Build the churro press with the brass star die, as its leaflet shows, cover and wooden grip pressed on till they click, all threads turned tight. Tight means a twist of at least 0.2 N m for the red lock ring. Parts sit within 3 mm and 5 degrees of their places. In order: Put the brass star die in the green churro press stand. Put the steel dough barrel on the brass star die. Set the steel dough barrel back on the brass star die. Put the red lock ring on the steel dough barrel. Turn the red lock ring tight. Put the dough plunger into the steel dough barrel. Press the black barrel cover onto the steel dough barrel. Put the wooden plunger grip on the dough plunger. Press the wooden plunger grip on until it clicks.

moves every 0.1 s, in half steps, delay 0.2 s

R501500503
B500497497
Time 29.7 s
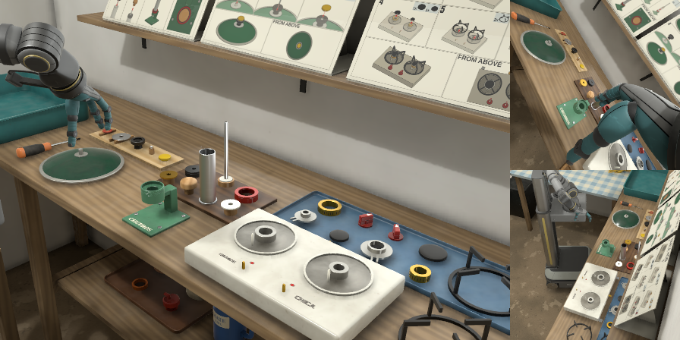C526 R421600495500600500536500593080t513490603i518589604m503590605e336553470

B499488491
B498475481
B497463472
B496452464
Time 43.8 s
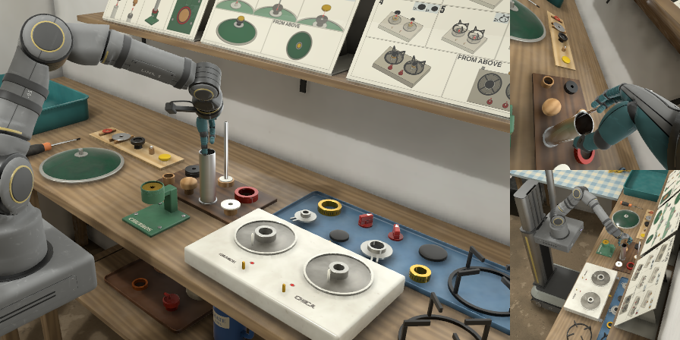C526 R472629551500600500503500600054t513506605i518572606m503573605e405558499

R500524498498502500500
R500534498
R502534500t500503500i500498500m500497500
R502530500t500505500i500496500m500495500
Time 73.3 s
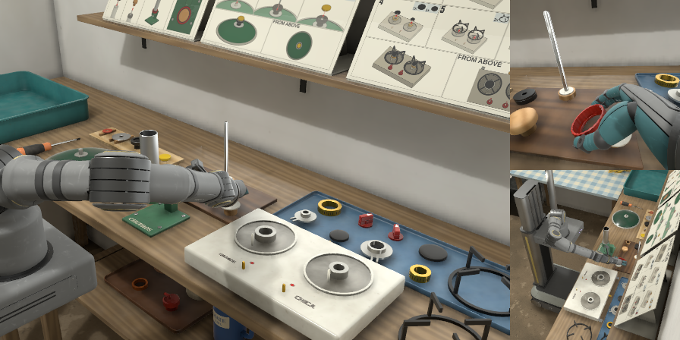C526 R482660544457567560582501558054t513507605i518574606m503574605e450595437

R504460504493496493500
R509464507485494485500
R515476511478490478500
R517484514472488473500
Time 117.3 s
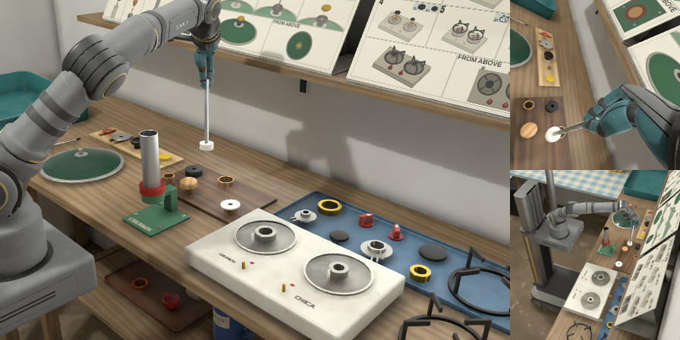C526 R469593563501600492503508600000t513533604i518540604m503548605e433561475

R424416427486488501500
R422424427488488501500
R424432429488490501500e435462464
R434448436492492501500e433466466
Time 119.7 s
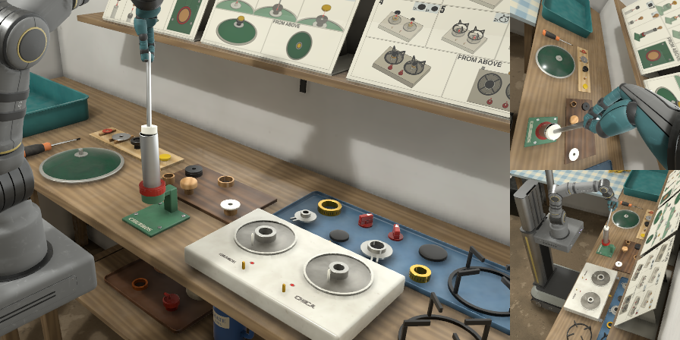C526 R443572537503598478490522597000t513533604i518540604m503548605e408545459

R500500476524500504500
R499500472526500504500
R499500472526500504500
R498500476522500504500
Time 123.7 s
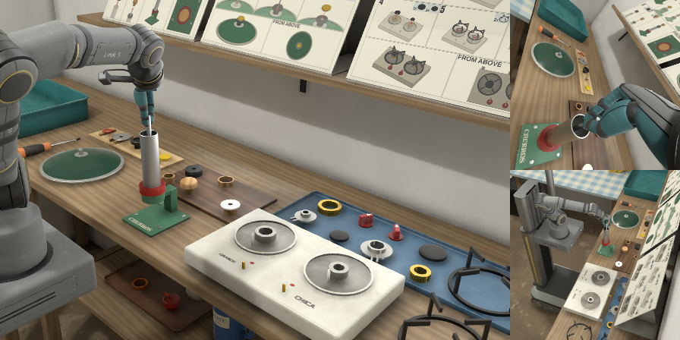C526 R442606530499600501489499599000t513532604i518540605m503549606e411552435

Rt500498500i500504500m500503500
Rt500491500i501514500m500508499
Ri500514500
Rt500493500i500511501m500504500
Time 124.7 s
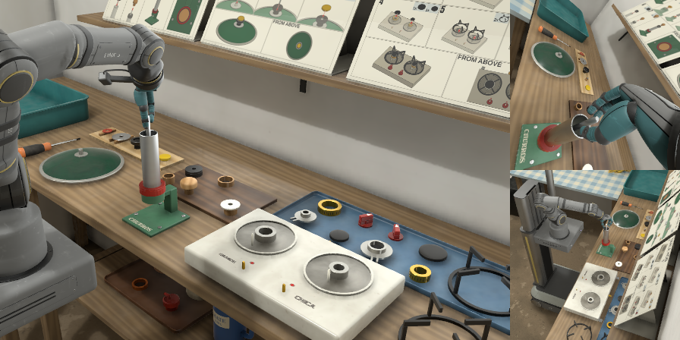C526 R442606530499600501489499599023t513521604i518557606m503558606e411552435

R502462502t500497500i500503500m500502500
R505448513t500492500i500508500m500508500
R508454527500498500500t500487500i500513500m500513500
R515482554t500484500i500516500m500516500
R523518578500496500500
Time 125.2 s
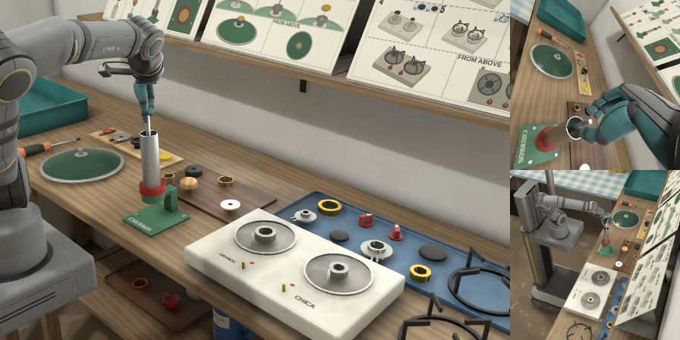C526 R442601530499600501489499599029t513519604i518560606m503560606e410551436

R527550595500496500500e539492594
R531570603500496498500e560508594
R531582601500496498500e574528587
R531592601500494498500e580542586
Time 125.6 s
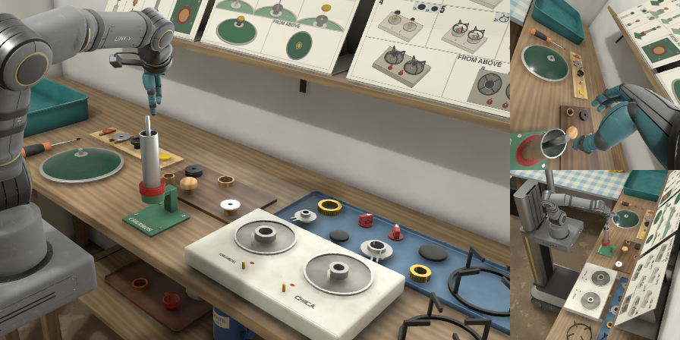C526 R445601542499600501487499599059t513504604i518576606m503576606e414549448

R529598597500494498500
R527602595502494498500
R526604593502494498500
R526606591500494498500
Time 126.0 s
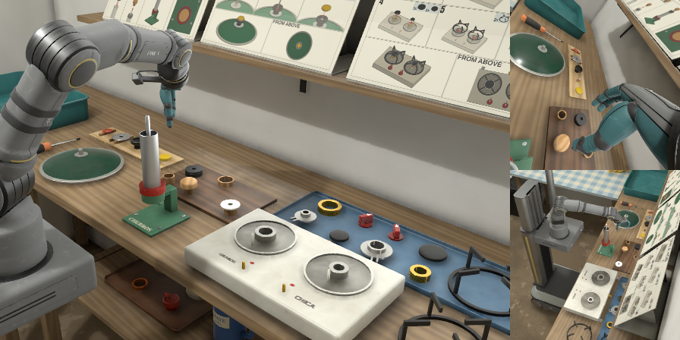C526 R451616559499600500484500599060t513503604i518576606m503576606e428555463

R524608589500494498500e550590585
R524610585500494498500e545602580
R521610576e537608574
R520608568500496498500
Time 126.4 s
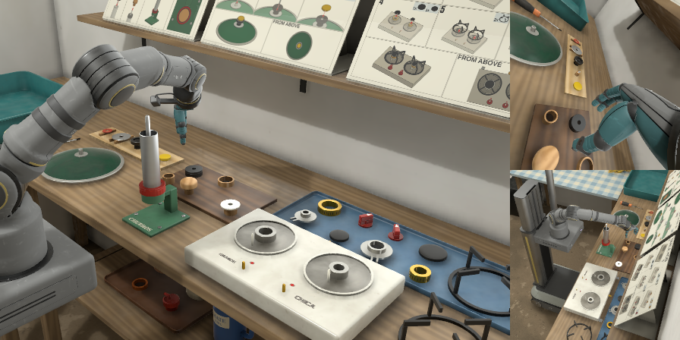C526 R455633574499600500480500598060t513503604i518576606m503576606e438568478

R513592549
R509570531
R505540514
hold
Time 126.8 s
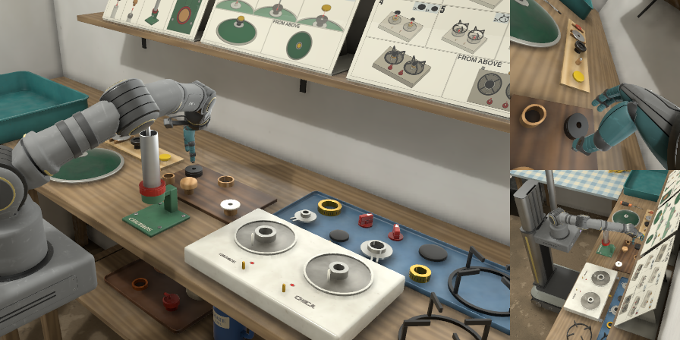C526 R459651587500600499477501597060t513503604i518576606m503576606e443586490

hold
hold
hold
hold
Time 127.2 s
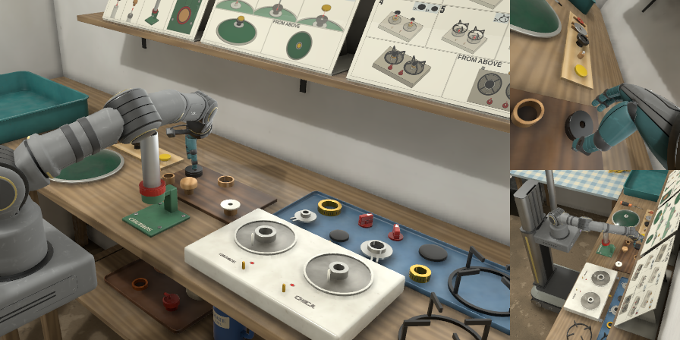C526 R459657589500600500477500597060t513503604i518576606m503576606e443589492

hold
hold
R500498498
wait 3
R500514500
R502530500t500504500i500498500m500497500
R502538500t500507500i500496500m500495500
R502532498
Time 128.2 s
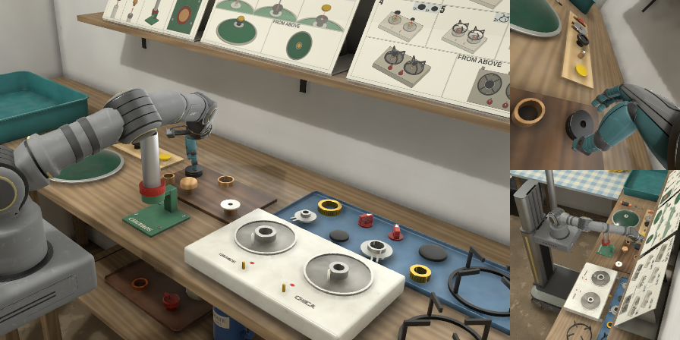C526 R459658588500600500477500597060t513503604i518576606m503576606e444589492

R500520498t500506500i500496500m500495500
Rt500505500i500496500m500495500
Rt500504500i500496500m500495500
Rt500504500i500496500m500495500
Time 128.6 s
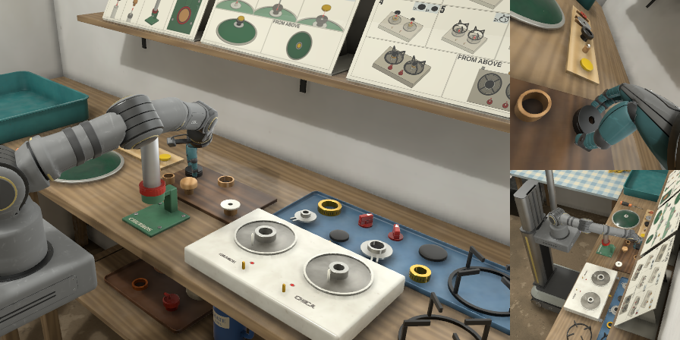C526 R460663588500600500477500597048t513510604i518571606m503570606e444593493

Rt500499500i500496500m500500499
Ri500498500
Rt501515498i499491499m500494499
R500496500t502532492i499482496m501488498
R500480498t504542484i499474492m501485496
R498456496t504540485i499474493m501485496
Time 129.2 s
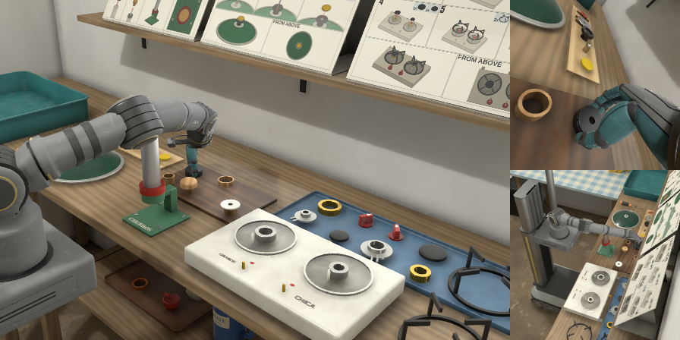C526 R460663588500600500477500597041t513512604i518567606m503567605e444593493

R497424488t504540484i499473492m501483495
R494400475t503534488i499478494m501486496
R490386459t503529491i499481496m501488497
R485382446t503531490i498480495m500487497
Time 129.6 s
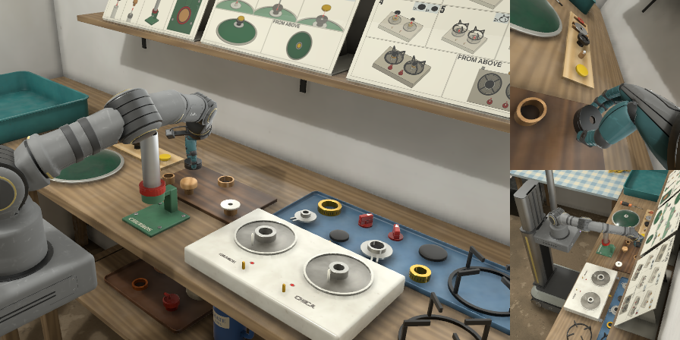C526 R459655587500600500478500597039t513514604i519566605m503566605e444589491

R482386436t503535488i498477494m500486496e482416432
R481390428t504539485i499474493m501484496e477420428
R477394420t504541483i499473492m501484495e471424421
R476398415e466430416
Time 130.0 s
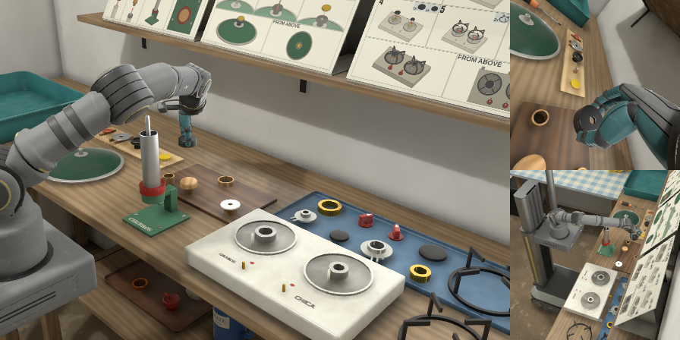C526 R457635578501600500478500597039t513514604i518566605m502566605e442576481

R476400411t504540484e460436416
R474404407e452442415
R475410403e446448413
R473414399e442454412
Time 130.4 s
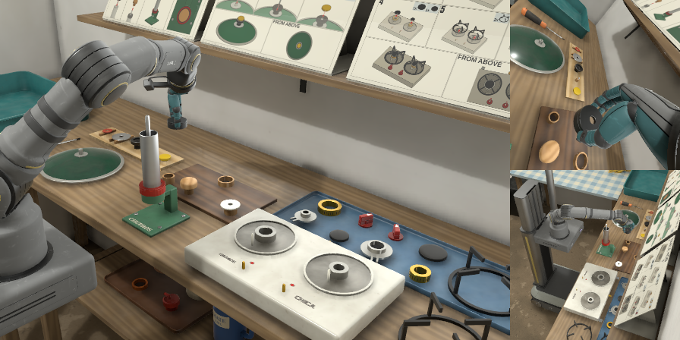C526 R452617564501600501478500597039t513514604i518566605m502566605e436563467

R471420397e440464412
R470426395e440476410
R471438397e448490413
R473454403e457500418
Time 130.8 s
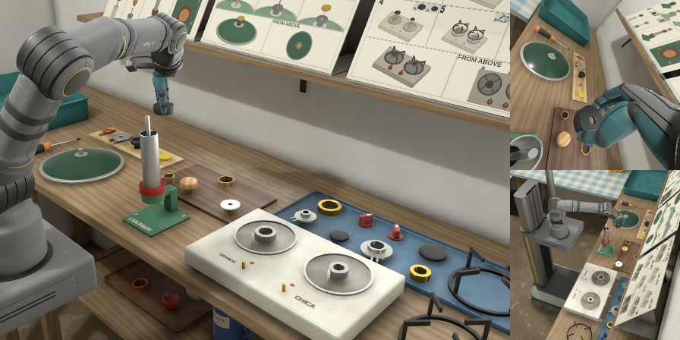C526 R447602547501600501478500597039t513514604i518566605m502566605e426554452

R481480428e472506435
R488502453e486508457
R496510478e496506480
Rt503538486i499475493m502485496e499504492
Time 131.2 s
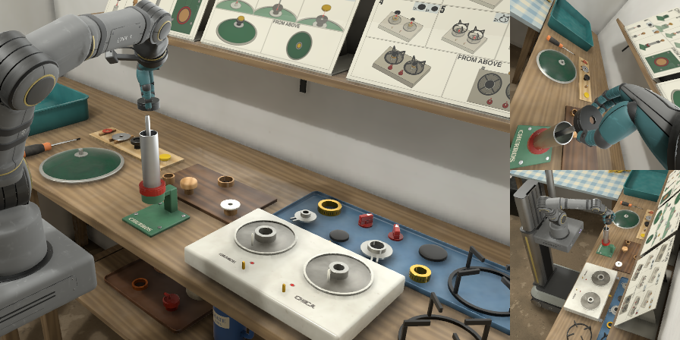C526 R442596532501600500478500597039t513514604i518566605m502566605e417553437

R500500498500498502500t502531491i499480496m502488497
Rt502530491i500481496
hold
R502502500i499481496
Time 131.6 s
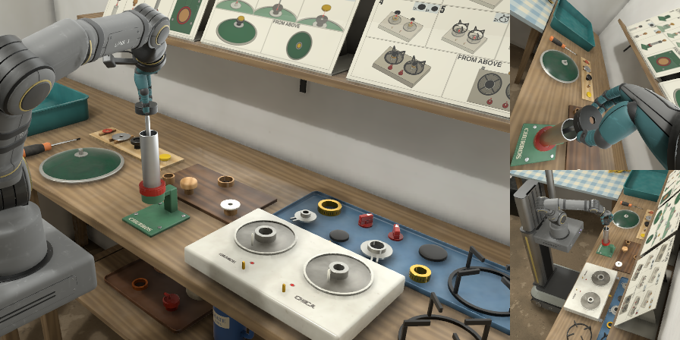C526 R442597530500600500477500597040t513514604i518566605m503566605e417554435

R502512500
R502522502500500498500
R502534502
R502542502
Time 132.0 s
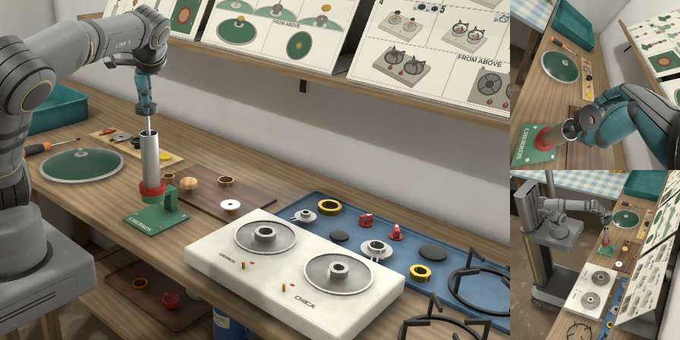C526 R442598530500600500477500597040t513514604i518566605m503566605e417554435

R502546500
R502546500
R502540500
R500534500
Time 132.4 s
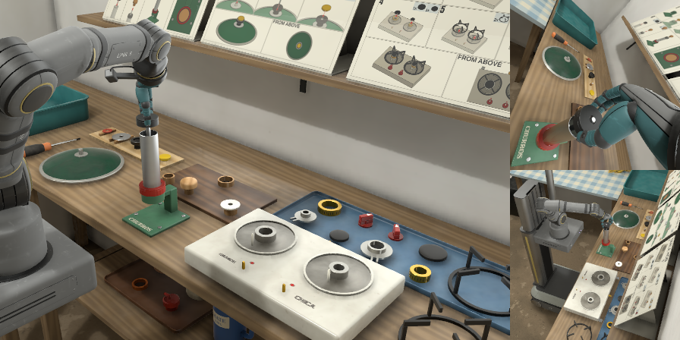C526 R442605530501600500477500597040t513514604i518566605m503566605e418555434

R500528500
R500526500
R502524500
R502522500
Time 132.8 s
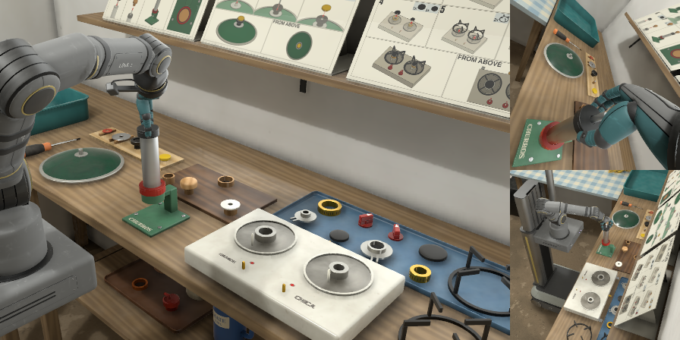C526 R442611530501600500477500597040t513514604i518566605m503566605e419555434

R502518500t503532490i499480495m501487496
R502514500t504535488i499477494m501485496
R500502500t504539485i499475493m501484496
R500490500t505541484i498474493
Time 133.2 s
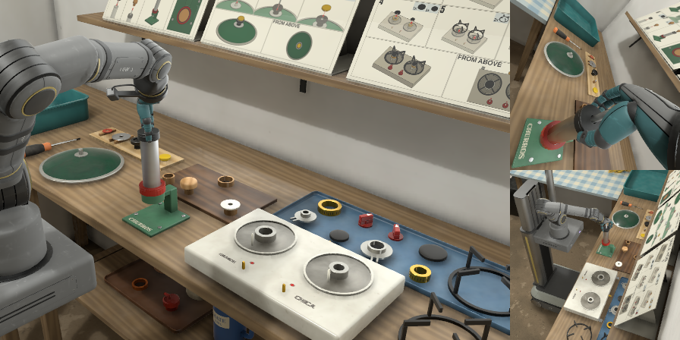C526 R442613530501600501477499597039t512514604i519566605m503566605e419555434

R500488500
hold
Rt504537487i499476494m501485496
Rt505541483i499473492m501483495
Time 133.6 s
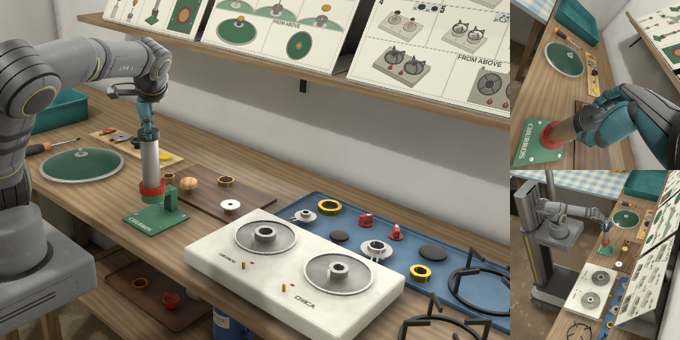C526 R442612530501600500477500597039t513514604i518566605m503566605e419555434

hold
Rt503532490i498480495m500487497
R500496500t501511498i499493499m500496499
R500498500t500499500i500501500m500501500
Rt500499500m501501500
Rt500499500i500502500m501502500
Rt500499500i500502500m500502500
Rt500495500i500506500m500506500
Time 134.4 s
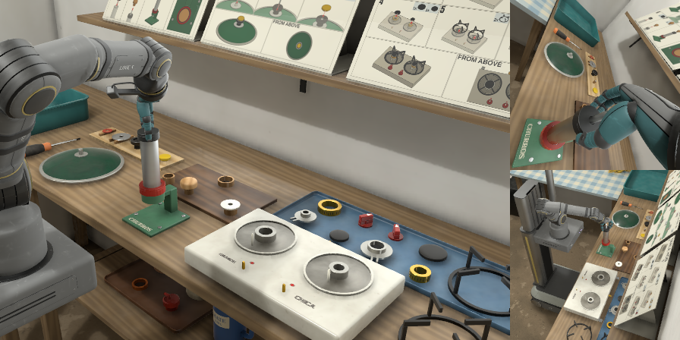C526 R442612530501600501477500597044t512510605i519567605m503568605e419555434

Rt500491500i500509500m500510500
Rt500493500i499506500m500507500
Rt500497500i499501500m500502500
R502502500m500498500
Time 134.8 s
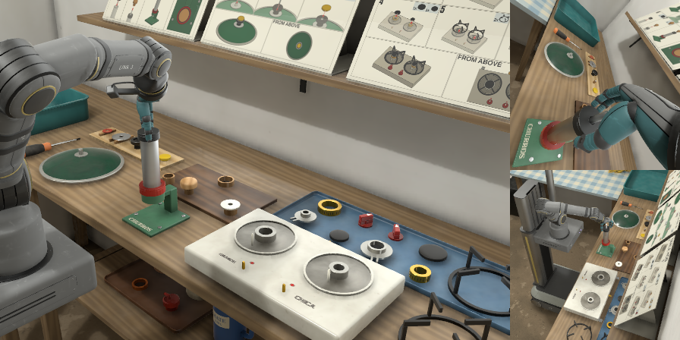C526 R442612530501600500477500597058t512504605i519575606m503576606e419555435

Rt500501500
hold
hold
R500482500
R504464502
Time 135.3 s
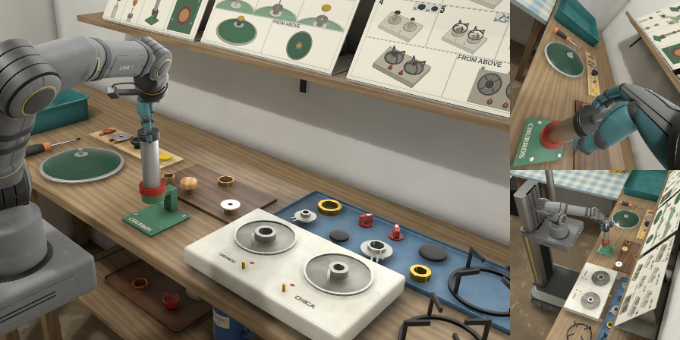C526 R442612530501600500477500597059t512503605i518575606m503575606e419555435

R513456513500498500500
R528466527500496500500t500501500
R548496551500490500500t501505500i500497500m500498500
R564526568500486500500t500501500i500499500m500499500e572522573
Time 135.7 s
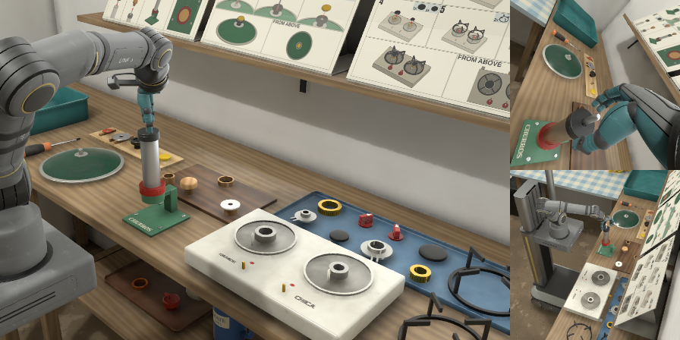C526 R443607531501600500476500597058t512504605i518575606m503575606e418555435

R569556577500482500500t500507500i500496500m500497500
R565578578500480500500t500498500i500501500m500501500
R555594575500478500500m500501500
R544606572500478500500
